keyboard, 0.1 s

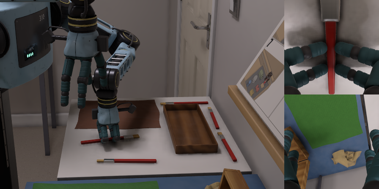R -120 355 911, 0 100 0, 27 0 96, 112, tips 19 -66 131, 19 66 131, -19 66 131, -19 -66 131. L -103 685 1289, 0 100 0, 25 0 -97, 8, tips 19 11 109, 19 -13 109, -19 -13 109, -19 12 109. Base. Camera 678, 0 37 93, 100 -1 0

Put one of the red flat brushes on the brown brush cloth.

L> x8 index 0 2 -2 middle 0 1 -2 ring 0 -1 -2
